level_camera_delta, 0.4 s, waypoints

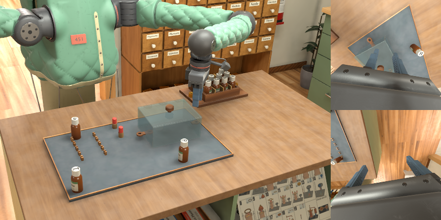R -577 577 1053, 0 100 0, -83 0 -56, 110. L 134 698 1293, 0 100 0, -30 0 -95, 40. Base. Camera 861, 2 50 87, 100 -4 0

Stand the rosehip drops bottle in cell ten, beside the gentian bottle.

R500501501 L453545357499500500500
